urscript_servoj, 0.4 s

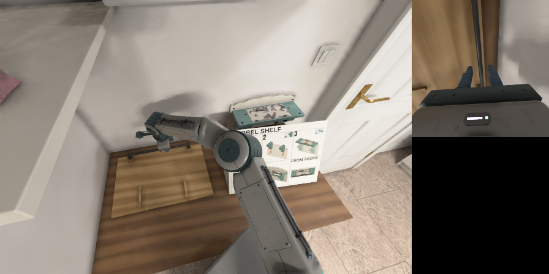R joints -65 70 47 59 -60 58 -40, 149 720 83, 12 22 -97, 44 86 25, 36. Torso joints 535. Base. Head 50 50. Camera -27 209 762, 41 49 -77, 76 -65 0
servoj([-1.1262, 1.2271, 0.8148, 1.0310, -1.0501, 1.0079, -0.6995])
rq_move(172)
set_torso([0.535])
set_base([0.000, 0.000, 0.0000])
set_head([0.8678, 0.8803])

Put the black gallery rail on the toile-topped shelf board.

servoj([-1.1478, 1.2891, 0.7939, 0.9719, -1.0580, 0.9841, -0.7177])
rq_move(255)
set_base([0.000, 0.000, 0.0005])
